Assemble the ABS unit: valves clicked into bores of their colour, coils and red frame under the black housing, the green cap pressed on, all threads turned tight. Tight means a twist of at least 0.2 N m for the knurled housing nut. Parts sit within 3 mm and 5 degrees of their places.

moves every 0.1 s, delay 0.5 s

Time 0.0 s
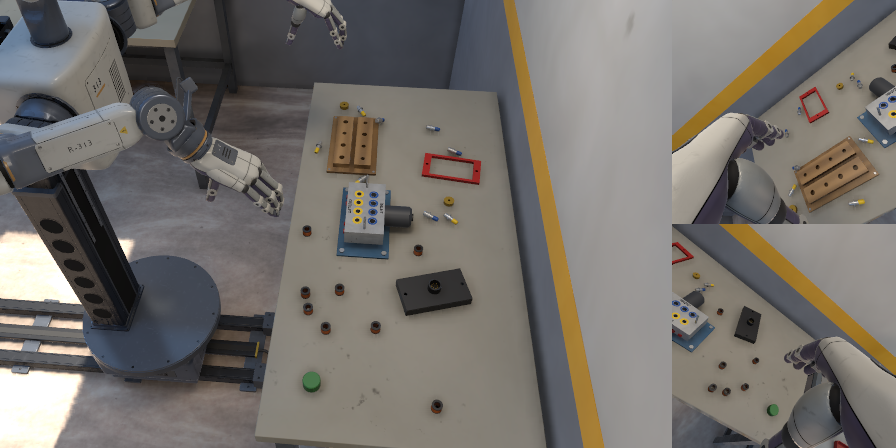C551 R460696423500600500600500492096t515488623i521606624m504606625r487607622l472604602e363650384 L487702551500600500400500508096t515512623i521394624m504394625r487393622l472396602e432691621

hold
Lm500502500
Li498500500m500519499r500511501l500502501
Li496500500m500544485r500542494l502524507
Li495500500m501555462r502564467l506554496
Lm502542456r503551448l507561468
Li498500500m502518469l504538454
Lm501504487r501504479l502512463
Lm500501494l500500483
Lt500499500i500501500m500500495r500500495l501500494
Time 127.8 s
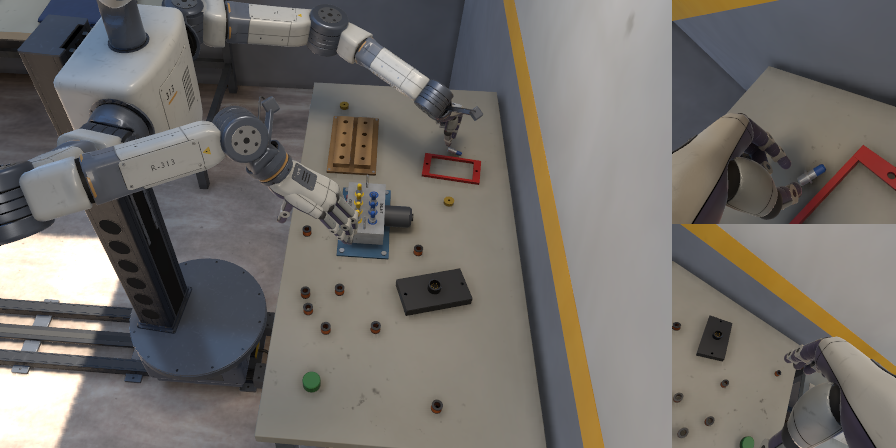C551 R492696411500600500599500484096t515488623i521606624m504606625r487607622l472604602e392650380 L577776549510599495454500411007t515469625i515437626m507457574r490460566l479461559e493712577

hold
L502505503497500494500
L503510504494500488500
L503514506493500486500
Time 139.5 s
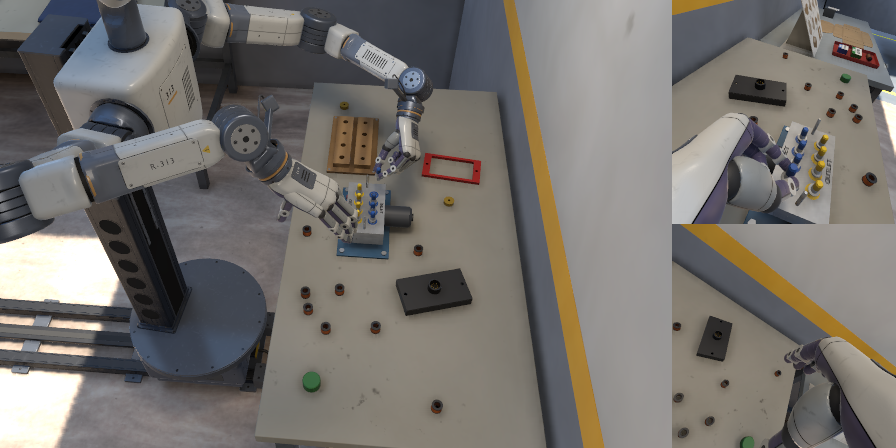C551 R492696411500600500599500484096t515488623i521606624m504606625r487607622l472604602e391650380 L526759501434568469453495588000t515462624i516440626m507456566r490458559l478459554e486722593

hold
hold
L500502500500503499500
L500503500501505499500
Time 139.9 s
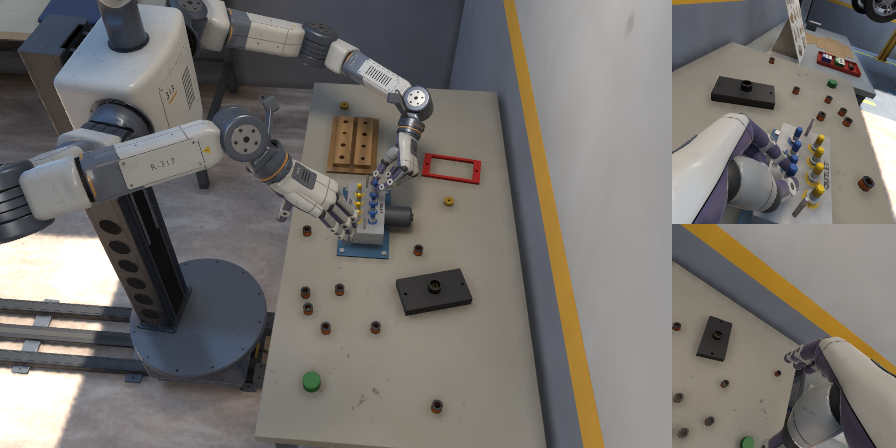C551 R492696411500600500599500484096t515488623i521606624m504606625r487607622l472604602e391650380 L525766497430564467457500590000t515462624i516440626m507456566r490458559l478459554e486728586

L499504500502506498500
L499504500502506498500
L499506500
L500507500
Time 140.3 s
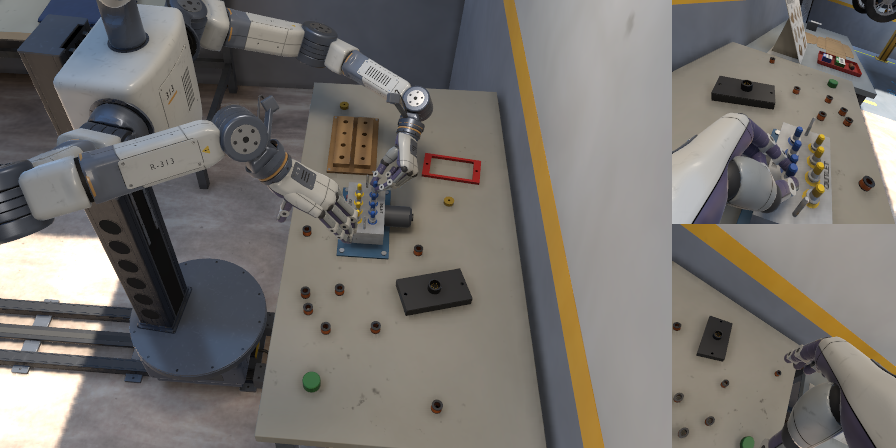C551 R492696411500600500599500484096t515488623i521606624m504606625r487607622l472604602e391650380 L525766497430564467457500590000t515462624i516440626m507456566r490458559l478459554e486728586

L500508500
L501508501
L499510500
L497511500t499494498i501507498
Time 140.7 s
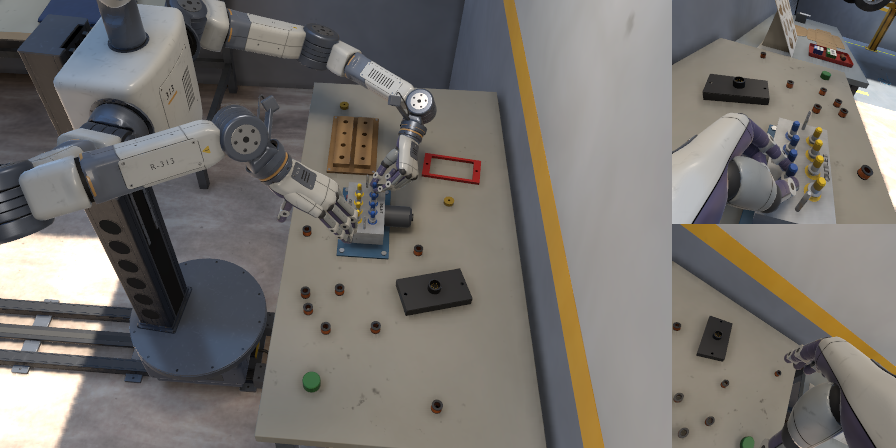C551 R492696411500600500599500484096t515488623i521606624m504606625r487607622l472604602e391650380 L524767498430566474464499593000t515462624i516440626m507456566r490458559l478459554e487728583

L499510501t498493497i501508497m500500499r500500499l500500499
L502508502t497492497i501509497m500499498r500499498l500499498
L501507501t497491497i501510497
L499506501t497490497i501511497m500499498r500499498
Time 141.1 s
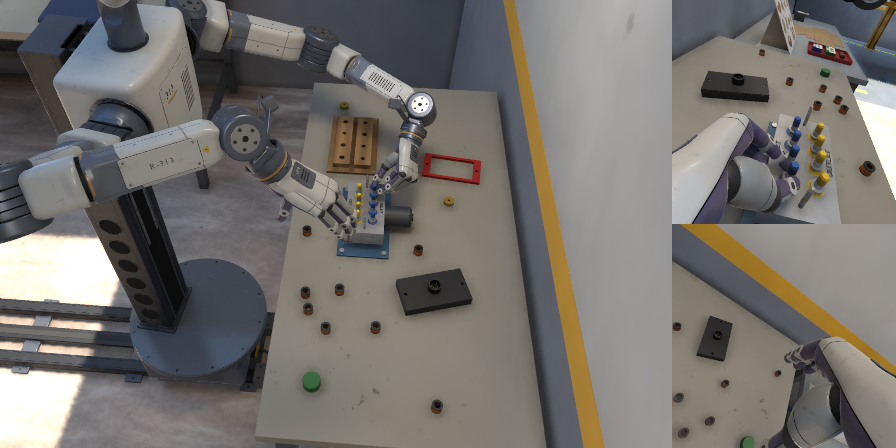C551 R491696411500600500599500484096t515488623i521606624m504606625r487607622l472604602e391650380 L525770498430566474465499594000t517462624i516440626m507456566r490458559l478459554e487729581

L498503500l500500499
L499501501
L499500501m500500499
hold
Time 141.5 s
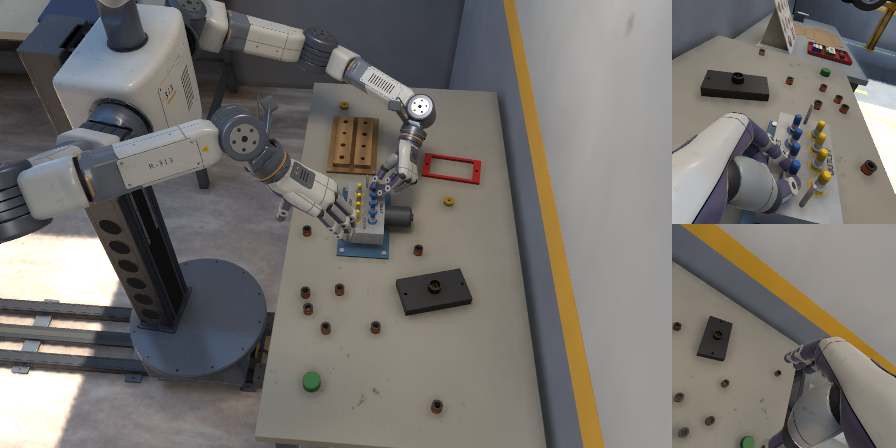C551 R491696411500600500599500484096t515488623i521606624m504606625r487607622l472604602e391650380 L525771498430566474465500594000t518462624i516441625m507455565r490458558l478459552e487729581

hold
hold
Lt499495498i501506498
L500499500t500501500i500501500
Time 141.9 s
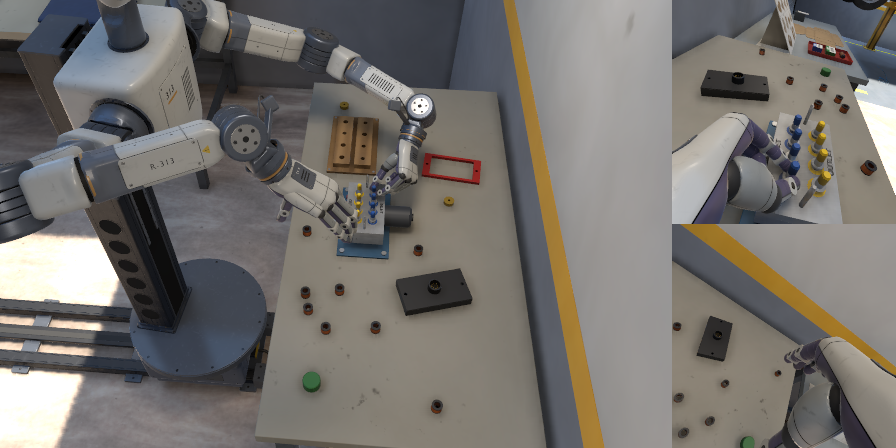C551 R492696411500600500599500484096t515488623i521606624m504606625r487607622l472604602e391650380 L525770498429566474465499594000t517462624i516441626m507455563r490457556l478459551e487729581

L500494500t500502500i500498500
L500487500t500504500i500496500
L500482500
L500480500500500499500t500503500m500500501e503488506
L499478500500500497500t500502500i499500500m500500502r500502504l501502503
L499476501500500493500t499502500m500501507r500501504l501502506
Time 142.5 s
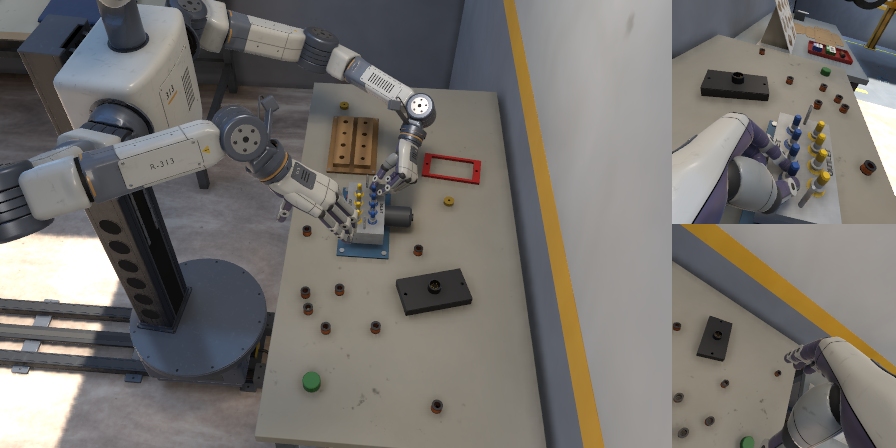C551 R492696411500600500599500484096t515488623i521606624m504606625r487607622l472604602e391650380 L524770498430566474465499594001t516463624i516440626m507455563r490457556l478459551e487729581

L498483501500500488500i500501500m499502508r500503504
L498491500500500483500m499500505r500501505l500500502
L498497500500500481500m499499503r500501505l500500502
L498499500500499480500m500500502
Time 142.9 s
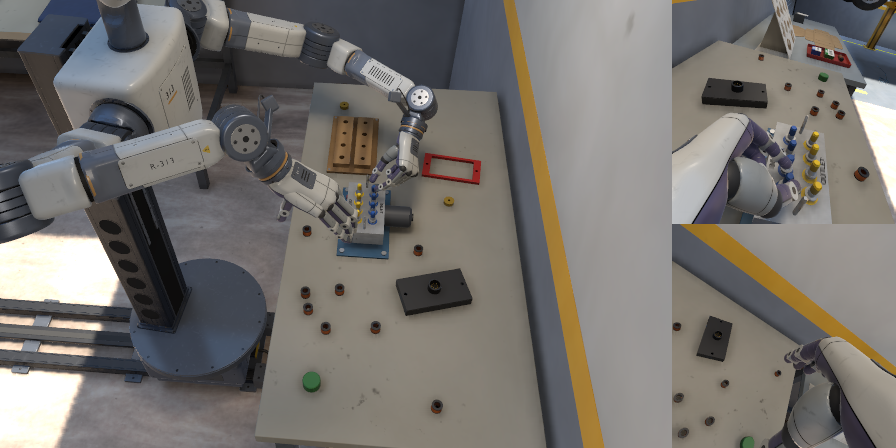C551 R492696411500600500599500484096t515488623i521606624m504606625r487607622l472604602e391650380 L524763498430567474465499594006t516467624i516437626m507455563r490457556l478459551e488726583

L497500500500499480500m500501504
L496500500500499480500r500500501l501500502e494494519
L497500501501500481500e494492518
L497500501501500481500
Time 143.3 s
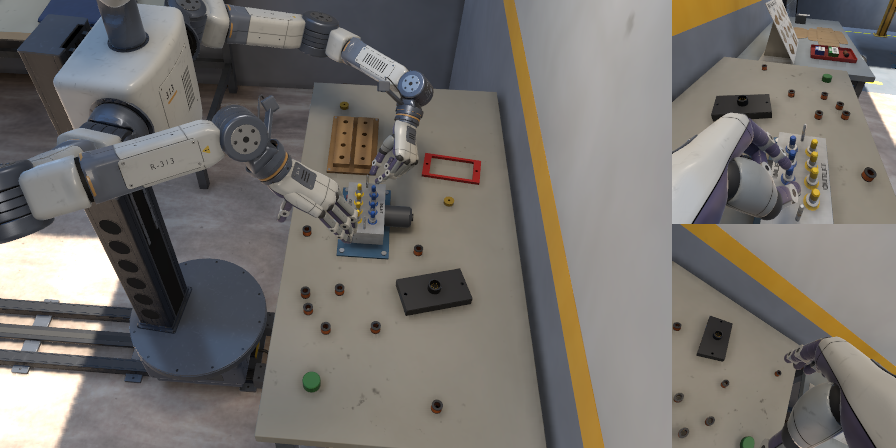C551 R492696411500600500599500484096t515488623i521606624m504606625r487607622l472604602e391650380 L524758498443578475465505594006t515468624i516438626m506456570r490460563l478461556e487722589

L497500500500499480500
L497500500500499480500
L497500500500499480500
L497501500500500482500
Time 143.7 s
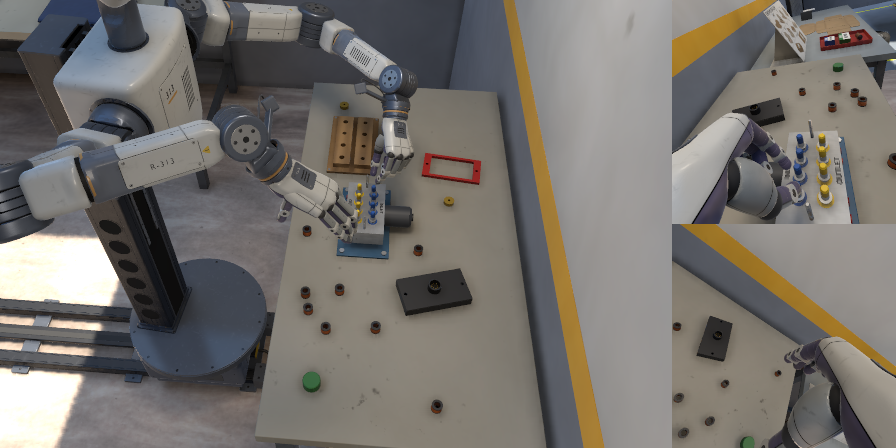C551 R492696411500600500599500484096t515488623i521606624m504606625r487607622l472604602e391650380 L524758498467591475467514593006t515468624i516438626m506457574r490460566l479461559e485721597

L498500500500500488500
hold
hold
hold
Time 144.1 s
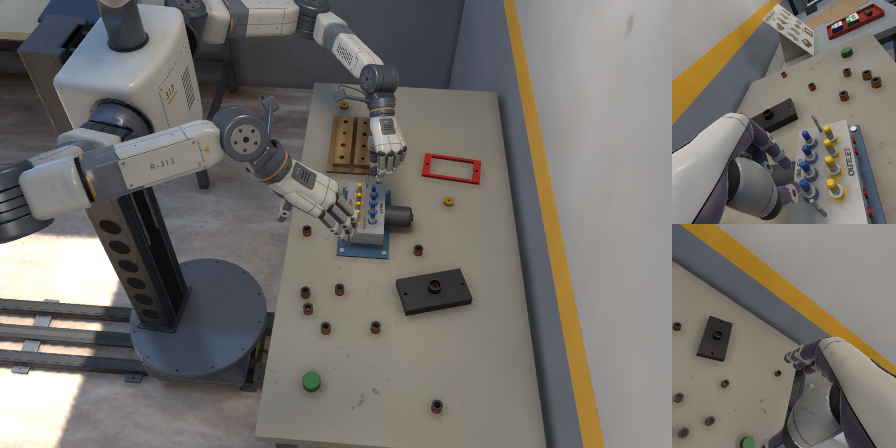C551 R492696411500600500599500484096t515488623i521606624m504606625r487607622l472604602e391650380 L524758498493597475471522593006t515468624i516438626m506457574r490460566l479461559e482719603

Lt504499500i500497500m500500501
Lt527488497i499475501m499499514r500501505l500500501
Lt545470485i502446492m498470546r498491535l500501513
Lt545453469i506433478m497417543r493449554l492480540
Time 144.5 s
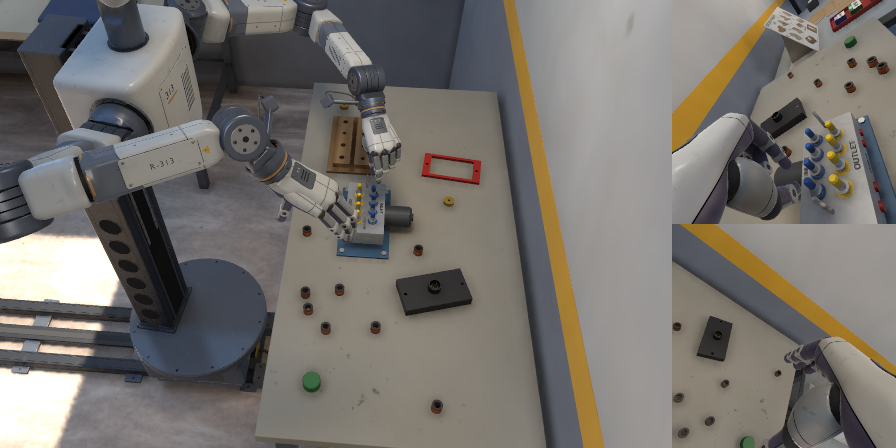C551 R492696411500600500599500484096t515488623i521606624m504606625r487607622l472604602e391650380 L524758498507597476474526593006t515468624i516438626m506457574r490460566l479461559e480718606

Lt522445458i507447474m499399514r492404531l483438538
Lt495453462i509471479m500424486r494405496l478422514
Lt489474479i506488489m501468482l487441490
Lt491492495i503500499m501493495l496476487
Lt499507506i495522518m500520512r501504504l500496497
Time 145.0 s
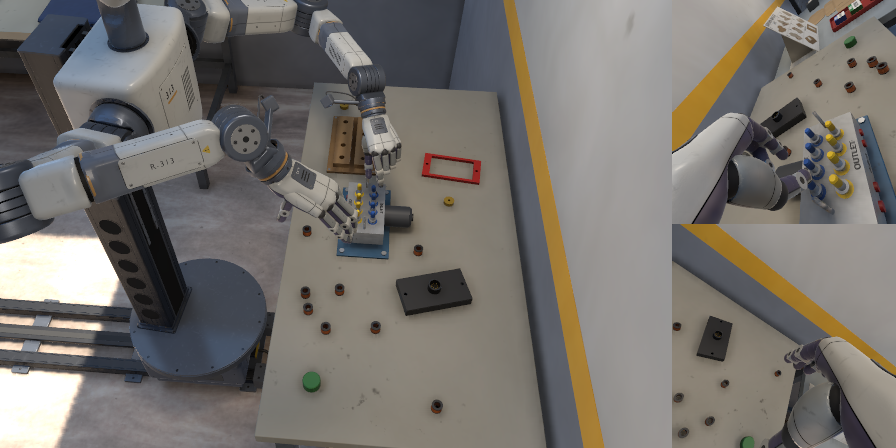C551 R492696411500600500599500484096t515488623i521606624m504606625r487607622l472604602e391650380 L524758498507597475474525593009t541458622i515412627m505454594r490462576l479462563e480718606

Lt494522512i491555529m499568515r503549521l503521511
Lt484535511i492580522m501597483r506591502l511557508
Lt471544502i497572507m502577455r507590462l517573478
Lt472537494i501542497m503536457r505553451l514554461
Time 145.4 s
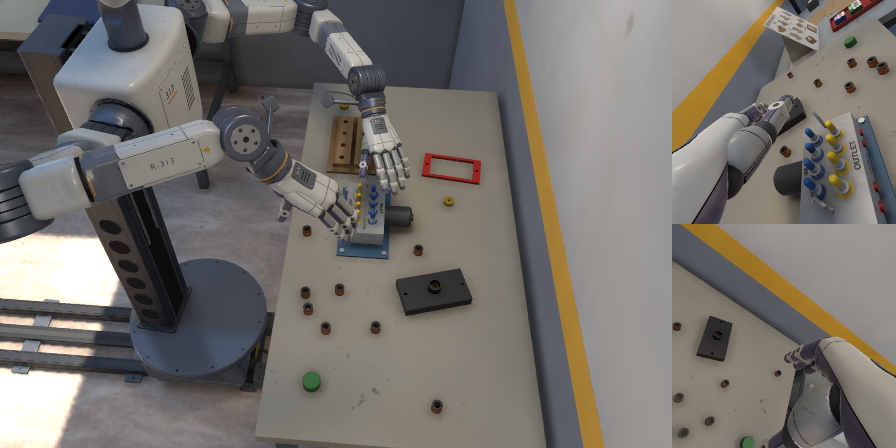C551 R492696411500600500599500484096t515488623i521606624m504606625r487607622l472604602e391650380 L524758498507597475474525593028t560399576i525359600m504353609r482360603l459388595e480718606

Lt480524495
Lt491510497i500504499m500502493r500502491l504503486
Lt495502497m500500495r500500494l501500494
L499504499t499501498m500500496l500500496
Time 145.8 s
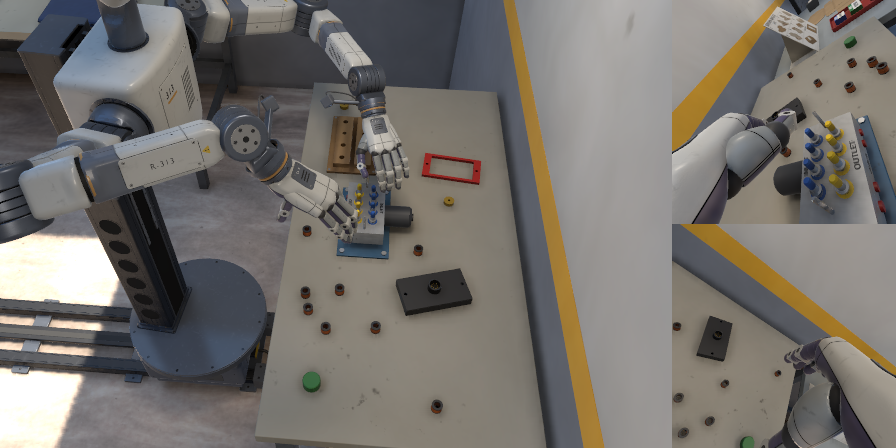C551 R492696411500600500599500484096t515488623i521606624m504606625r487607622l472604602e391650380 L524758498507597476474525593000t551417587i517409628m503420622r486408620l464408603e480718606

L498512498t499501498i500501500r500499496l500499496
L498516498t499501498
L499514499t498500498
L501510501e500500500
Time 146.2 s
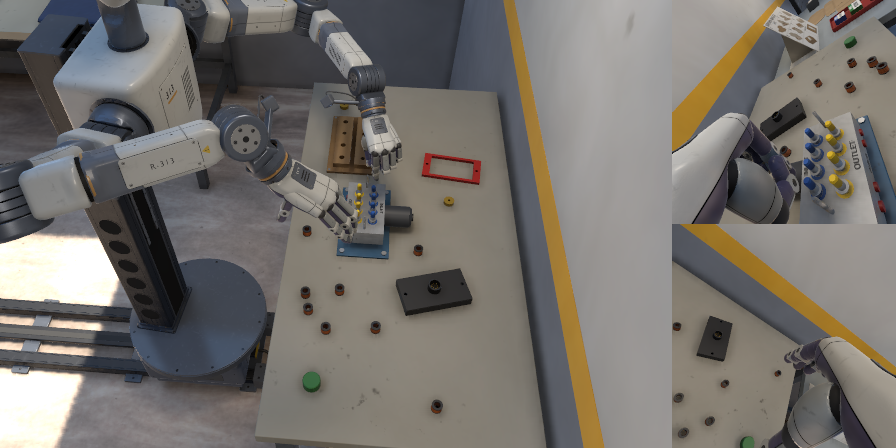C551 R492696411500600500599500484096t515488623i521606624m504606625r487607622l472604602e391650380 L524758498507597475474525593000t524455584i517451625m506456578r490461571l478462565e480718606

L502511502
L502515504500500500500
L502520504
L502523504
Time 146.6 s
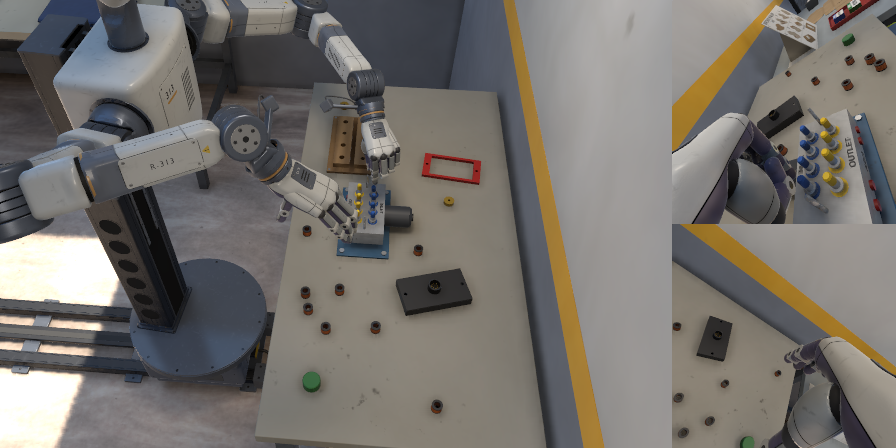C551 R492696411500600500599500484096t515488623i521606624m504606625r487607622l472604602e391650380 L523762498507597476474525593000t523456582i517452625m506456574r490460566l478461560e480720606

hold
hold
hold
L498512503i501503499
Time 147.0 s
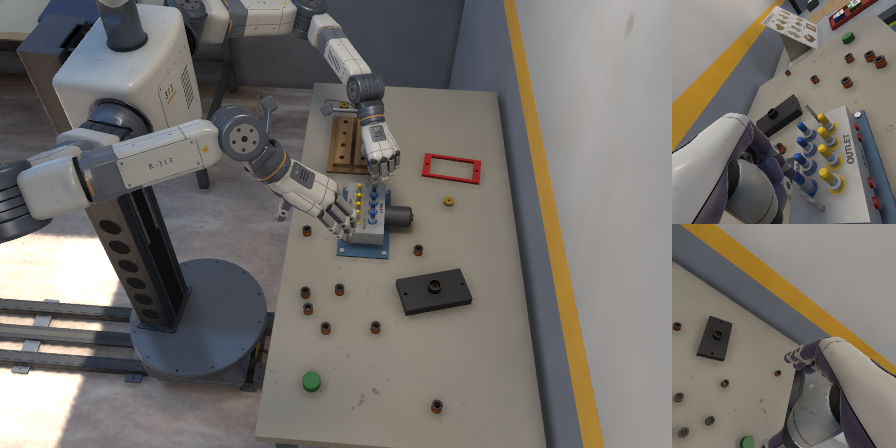C551 R491696411500600500599500484096t515488623i521606624m504606625r487607622l472604602e391650380 L524764497508596474474527593000t521456580i517451625m506456574r490460566l478461559e480720606

L497505503i501504499
L497503502i501504499
L499502501
L499506501i501506498
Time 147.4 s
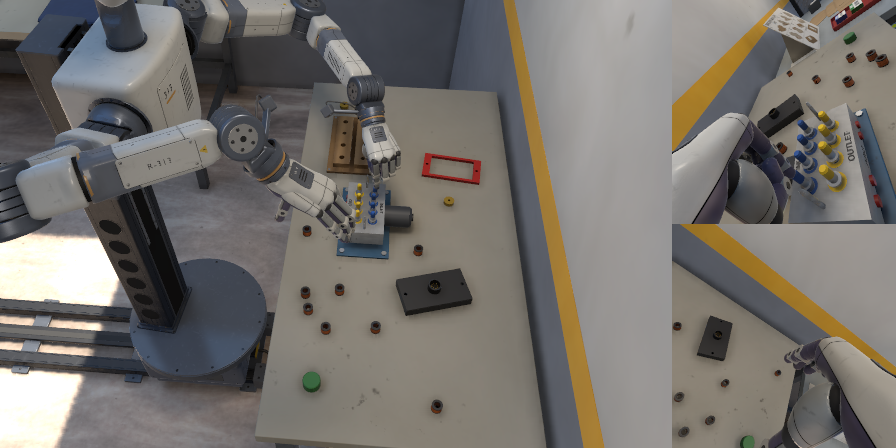C551 R491696411500600500599500484096t515488623i521606624m504606625r487607622l472604602e392650380 L524765498508596473474528592000t521456580i517450625m506456574r490460566l478461559e480721606

L500510501
L500516502
L501520502
L501520503i500503499
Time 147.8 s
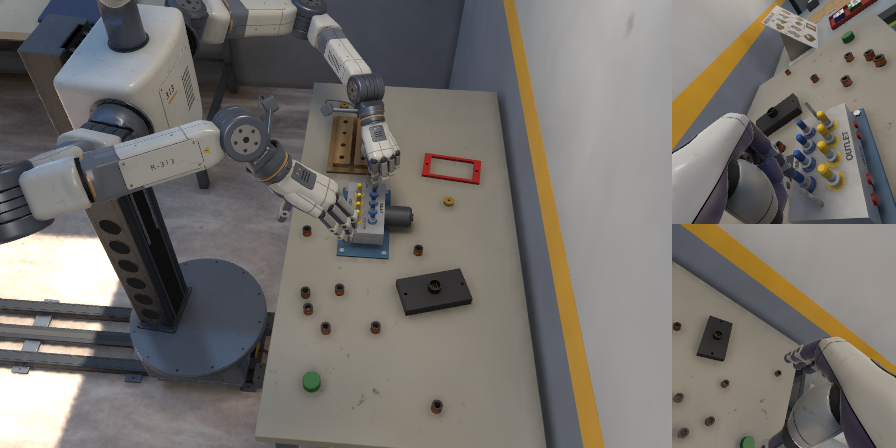C551 R492697411500600500599500484096t515488623i521606624m504606625r487607622l472604602e392650380 L524764498507596474474527593000t521456580i517450625m506456574r490460566l478461559e480720607

L500520503
hold
hold
hold
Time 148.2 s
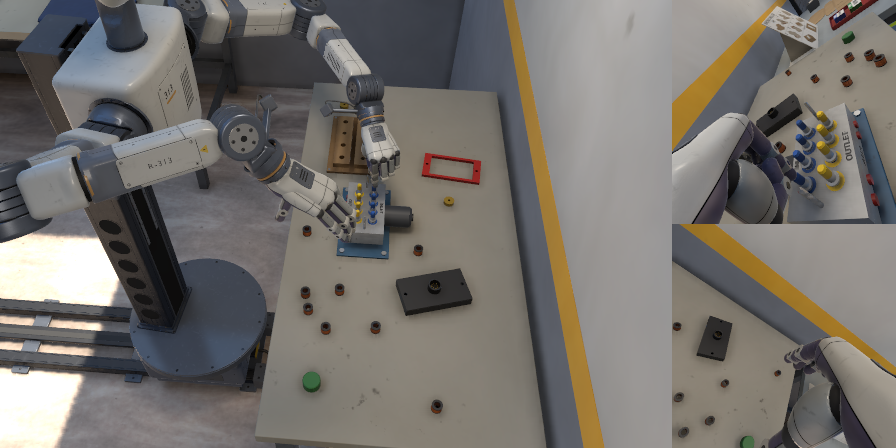C551 R491696411500600500599500484096t515488623i521606624m504606625r487607622l472604602e391650380 L524765498508596474474528593000t521456580i518453624m506456574r490460566l478461559e479721606

L500507501
L500498499i500503499
L500491496i500503499
L499487493
L498490485i500499500
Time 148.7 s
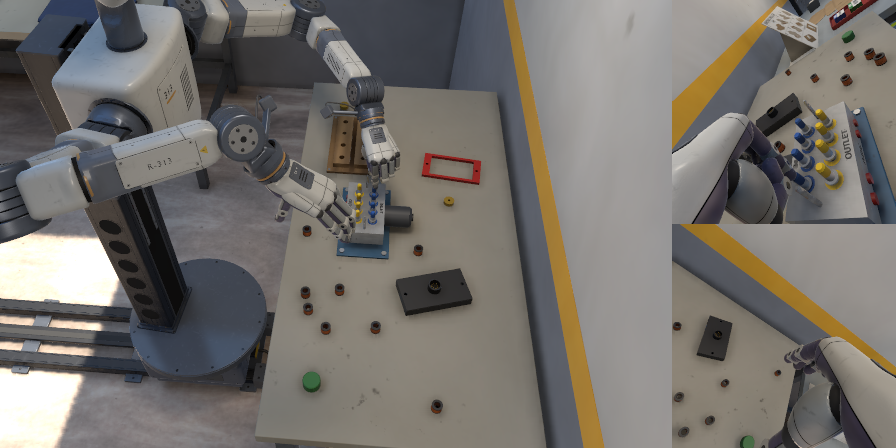C551 R491696411500600500599500484096t515488623i521606624m504606625r487607622l472604602e391650380 L524766498508596473474528593000t521456580i517453624m506456574r490460566l478461559e479722606

L497497479i500498501
L498504483
L500507493i500498501e503500494
L501511500
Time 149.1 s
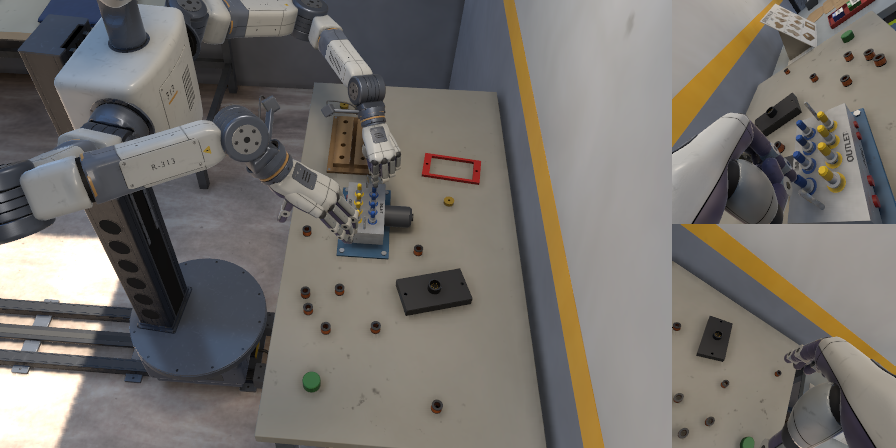C551 R492697411500600500599500484096t515488623i521606624m504606625r487607622l472604602e392650380 L524764497507597475474526593000t521456580i518454624m506456574r490460566l478461559e480721606

L500512502
L500516503i499499500
L500520503
L501520502
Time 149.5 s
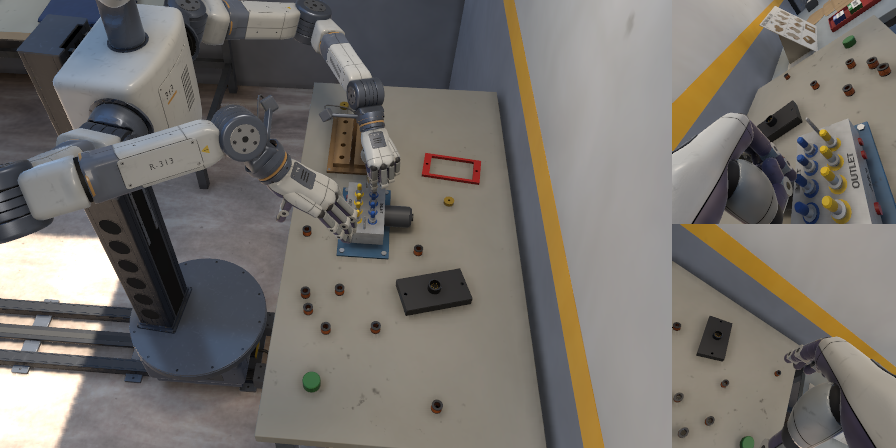C551 R492696410500600500599500484096t515488623i521606624m504606625r487607622l472604602e391650380 L523763491507597475474526593000t521456580i518454624m506456574r490460566l478461559e483721601

hold
Li500502499
Li500502500
hold
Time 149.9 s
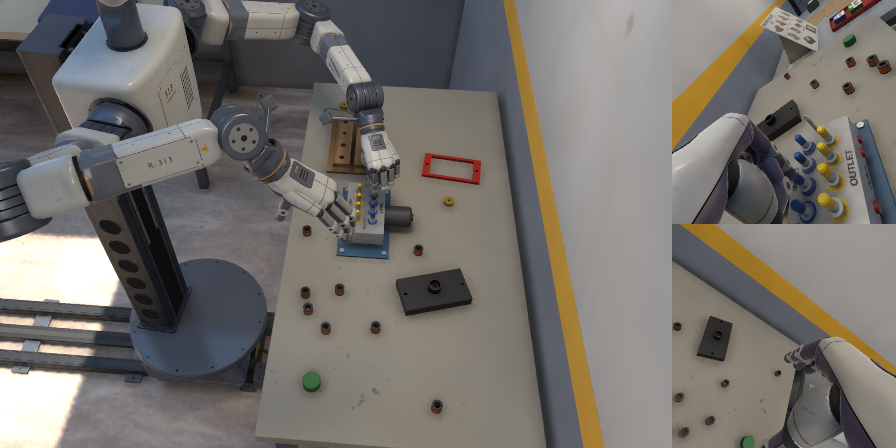C551 R491696411500600500599500484096t515488623i521606624m504606625r487607622l472604602e391650380 L523765491508596474474527593000t521456580i517451625m506456574r490460566l478461559e483721601

L501510502
L500502501i500502499
L500495498
L500490496i500501500
L498489490i499498501
L496494482i500499501
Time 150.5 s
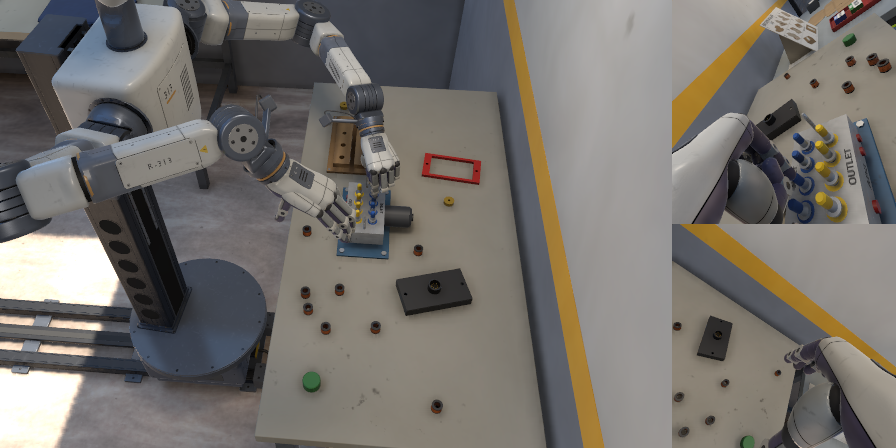C551 R491696411500600500599500484096t515488623i521606624m504606625r487607622l472604602e391650380 L523766490508596473474528593000t521456580i517452624m506456574r490460566l478461559e482722601

L496501481
L499506489
L501509498
L501511501
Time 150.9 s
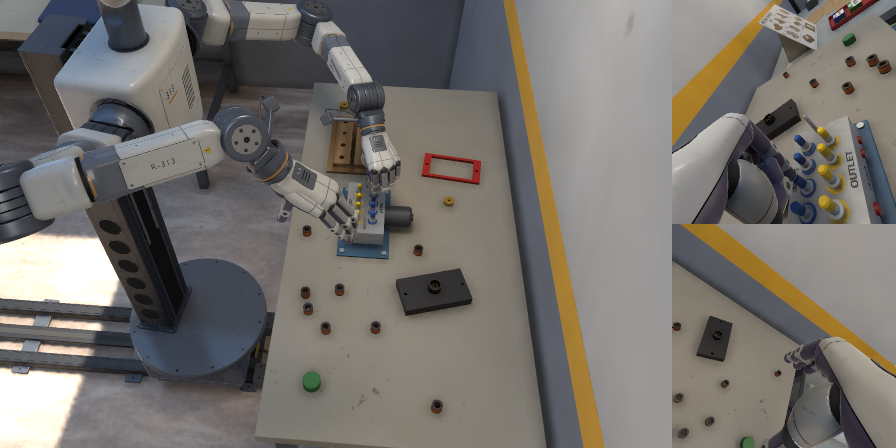C551 R492696411500600500599500484096t515488623i521606624m504606625r487607622l472604602e392650380 L524764490507597475474526593000t521456580i517454624m506456574r490460566l478461559e483721600

L501513502i500501500e499503500
L501518502e499504500
L501520502i500499500
L501520502i499498501
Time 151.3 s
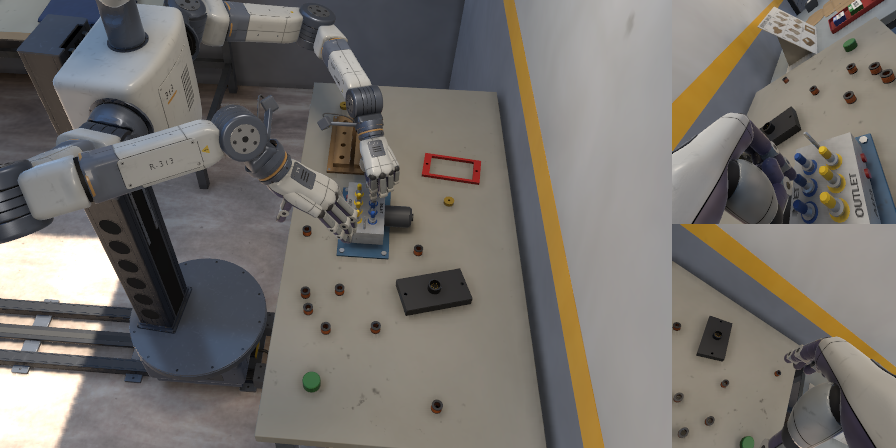C551 R492696411500600500599500484096t515488623i521606624m504606625r487607622l472604602e391650380 L522763484507597475474526593000t521456580i517452624m506456574r490460566l478461559e485721595

Li499498501
hold
Li499496501
hold
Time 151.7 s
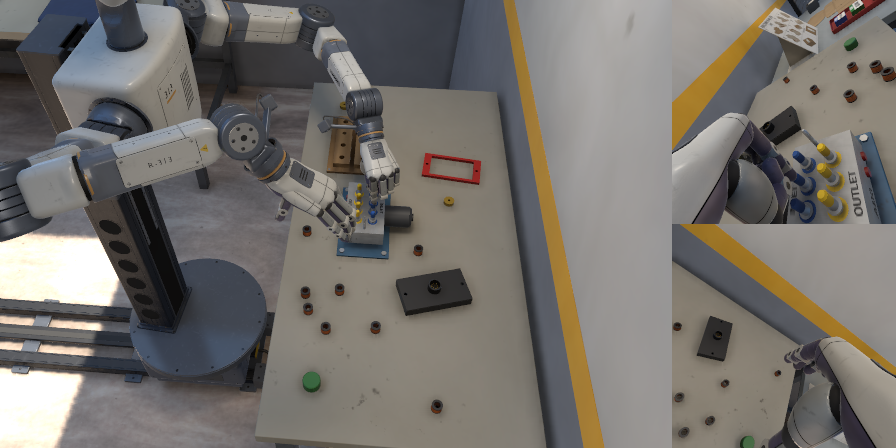C551 R491696411500600500599500484096t515488623i521606624m504606625r487607622l472604602e391650380 L523765484508596474474527593000t521456580i518454624m506456574r490460566l478461559e485722595

L500514502
L500508501i499496501
L501501499
L500498499i499496501
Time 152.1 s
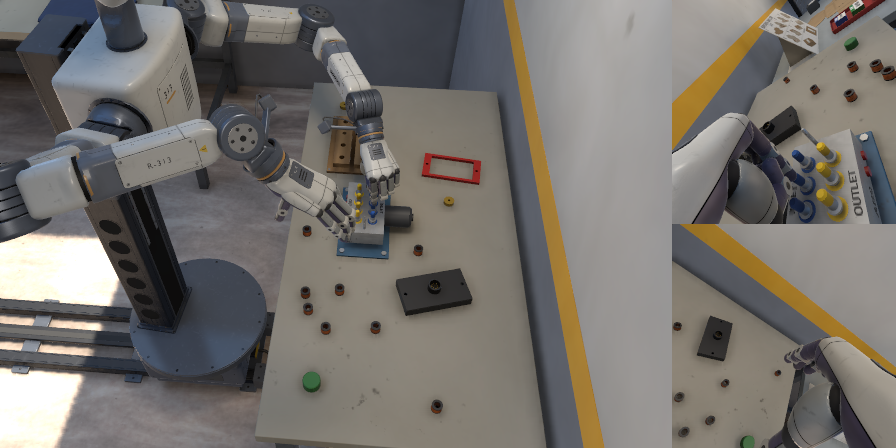C551 R491696411500600500599500484096t515488623i521606624m504606625r487607622l472604602e391650380 L523766484508596474474528593000t521456580i517453624m506456574r490460566l478461559e485722595

L500498500
L499502501
L500507501i499495502
L501512501
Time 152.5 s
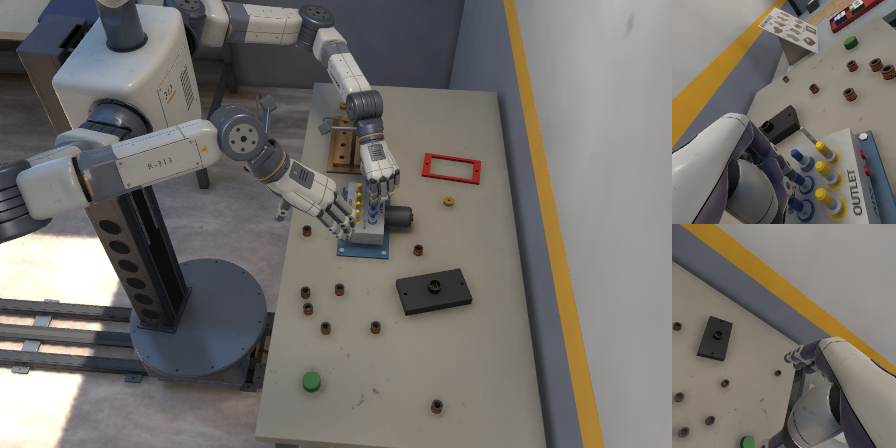C551 R491696411500600500599500484096t515488623i521606624m504606625r487607622l472604602e391650380 L523766484508596474474527593000t521456580i517453624m506456574r490460566l478461559e485722595

L501515501i499496501
L501516501i499497501
Li499496501
Li499495501
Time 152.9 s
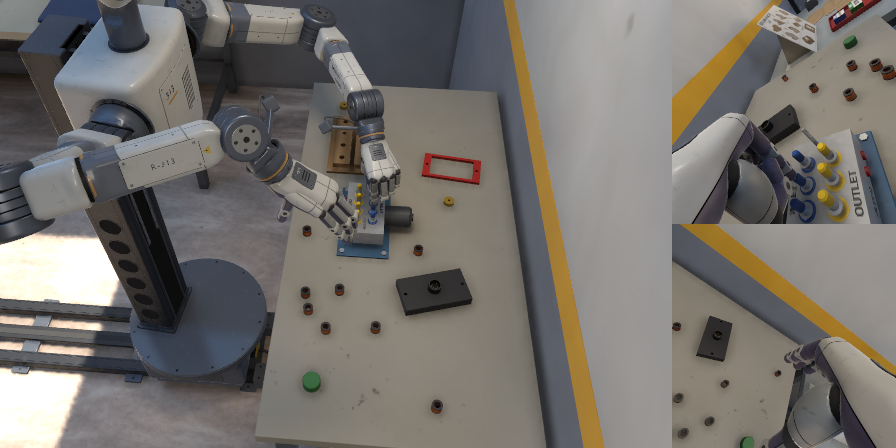C551 R492696411500600500599500484096t515488623i521606624m504606625r487607622l472604602e392650380 L523765484507597475474526593000t521456580i517453624m506456574r490460566l478461559e485722595

Li499497501
Li499496501
L501510501
L500502500
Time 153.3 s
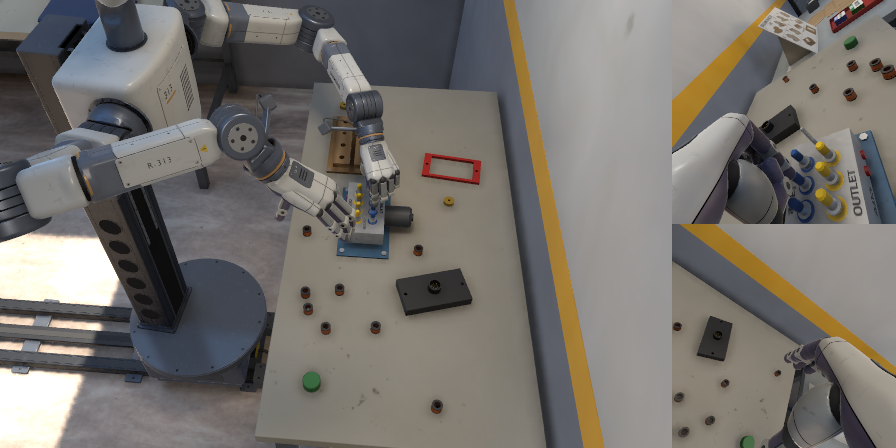C551 R491696411500600500599500484096t515488623i521606624m504606625r487607622l472604602e391650380 L523766484508596474474527593000t521456580i517451625m506456574r490460566l478461559e485723595

L500495498
L500489495i499496501
L499488489i499495501
L497493481i500499500
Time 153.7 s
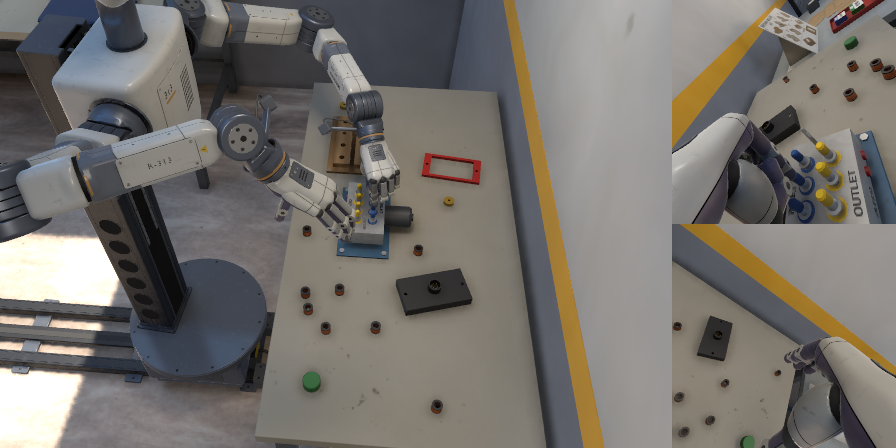C551 R491696411500600500599500484096t515488623i521606624m504606625r487607622l472604602e391650380 L523766484508596474474528593000t521456580i517452624m506456574r490460566l478461559e485723595

L497500481i500501500
L499506489i500499500
L501509498i500498501
L501512501i500499500e499502500
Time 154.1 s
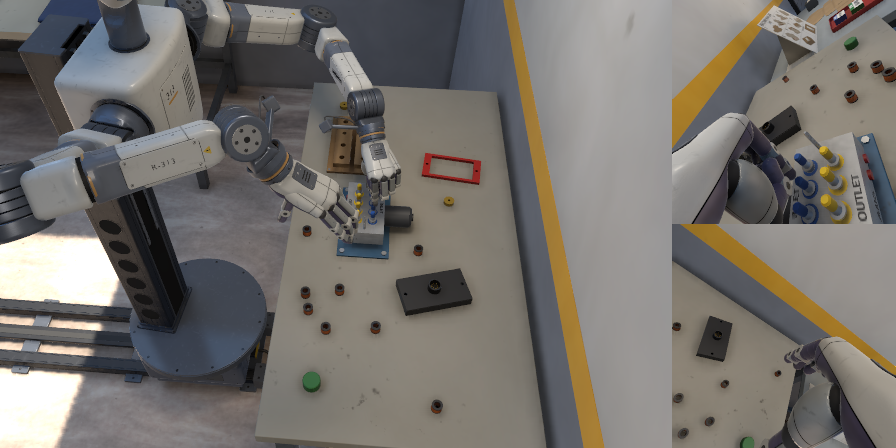C551 R492696411500600500599500484096t515488623i521606624m504606625r487607622l472604602e391650380 L523763483507597475474526593000t521456580i517452625m506456574r490460566l478461559e486722594

L500514502i500501500
L500518502
L500520502
hold
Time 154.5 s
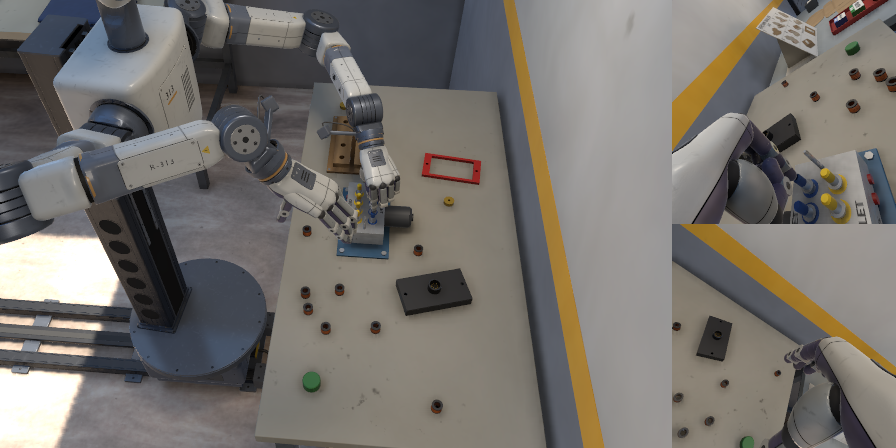C551 R492696410500600500599500484096t515488623i521606624m504606625r487607622l472604602e391650380 L522763477507597475474526593000t521456580i517453624m506456574r490460566l478461559e488722589

L500519503
hold
hold
L501506501
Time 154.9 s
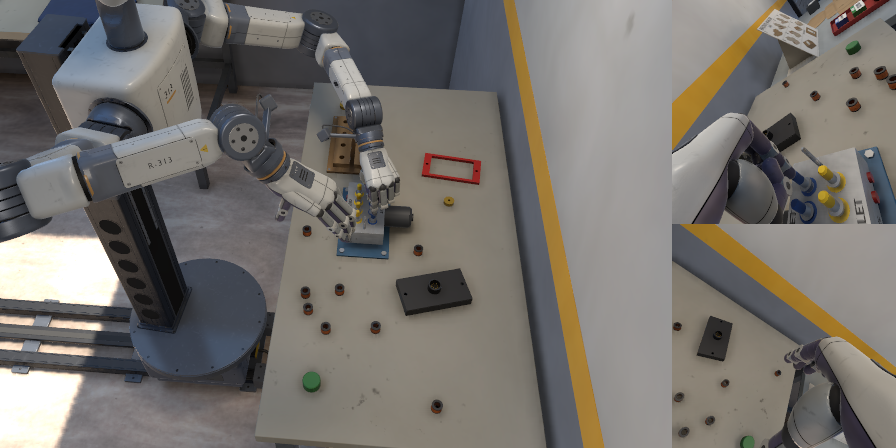C551 R491696411500600500599500484096t515488623i521606624m504606625r487607622l472604602e391650380 L523765477508596473474528593000t521456580i517451625m506456574r490460566l478461559e487722589

L500498500
L497492499
L492488500
L480490502
L471497504
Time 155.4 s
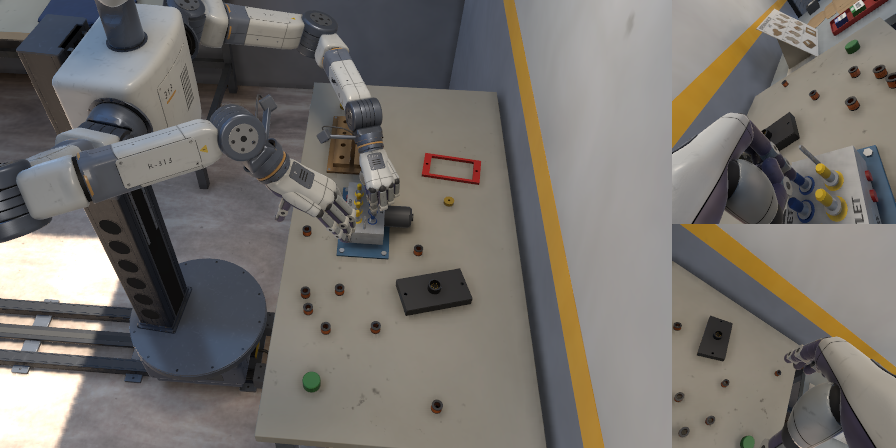C551 R491696411500600500599500484096t515488623i521606624m504606625r487607622l472604602e391650380 L522766477508596473474528593000t521456580i517452624m506456574r490460566l478461559e487723589

L478504503i500499500
L492508502
L499511500i500499500
L500513500
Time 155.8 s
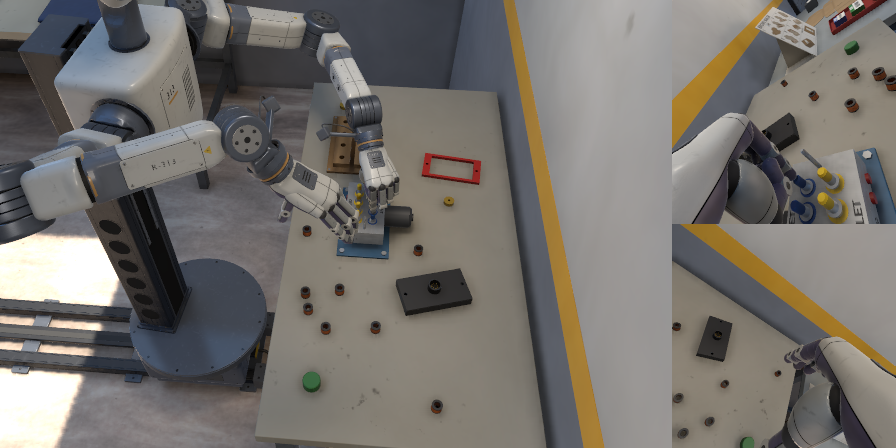C551 R492697411500600500599500484096t515488623i521606624m504606625r487607622l472604602e392650380 L521763477507597475474526593000t521456580i517453624m506456574r490460566l478461559e487722590

L500517501
L501521503
L502521503i499498501
L502521503
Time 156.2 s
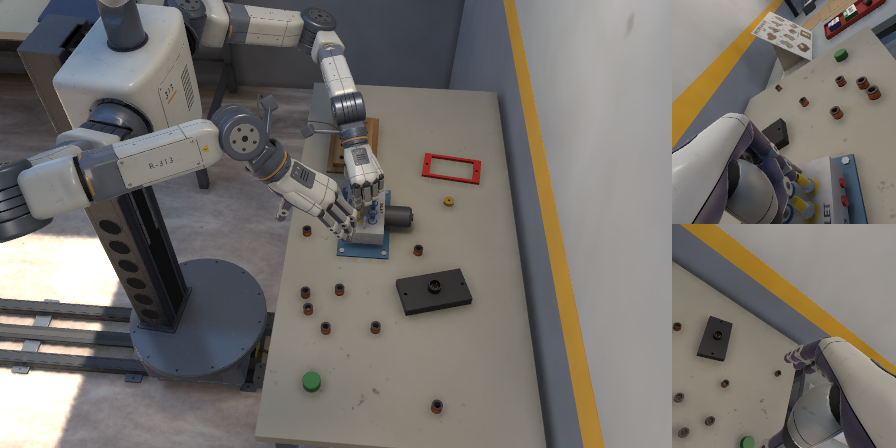C551 R491696411500600500599500484096t515488623i521606624m504606625r487607622l472604602e391650380 L513763478507597475474526593000t521456580i518454624m506456574r490460566l478461559e486723592

Li499498501
Li500499500
hold
Li500501500
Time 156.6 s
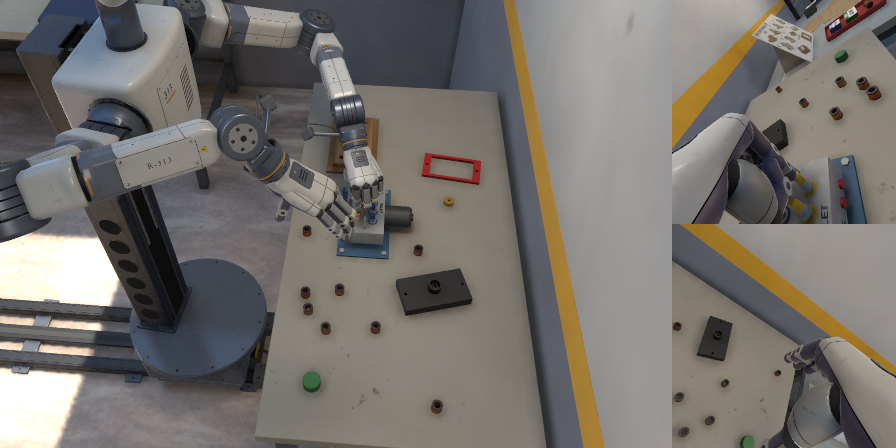C551 R491696411500600500599500484096t515488623i521606624m504606625r487607622l472604602e391650380 L513764477508596473475528592000t521456580i517453624m506456574r490460566l478461559e485724592

L500517502
L499510503i500502499e501497500
L499506502i500502499
L499504500
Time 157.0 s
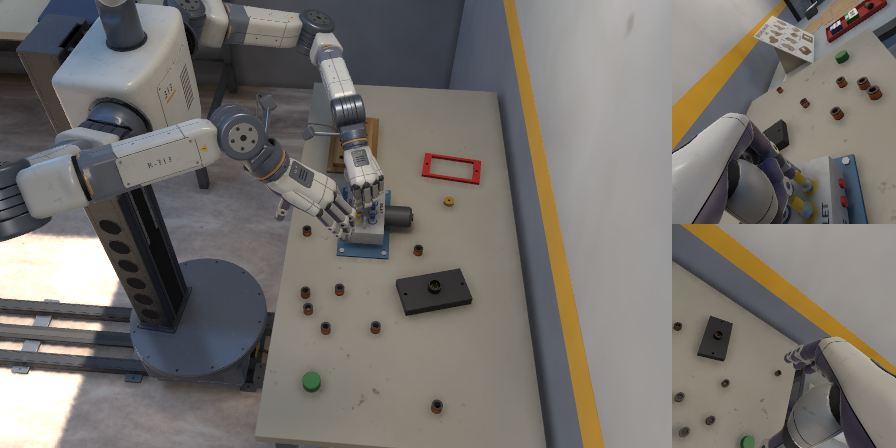C551 R491696411500600500599500484096t515488623i521606624m504606625r487607622l472604602e392650380 L514764477508596472475529592000t521456580i517450625m506456574r490460566l478461559e485724593

L500505500i501504499
L500509501i501504499
L501514502i501504499
L501520502i500504499
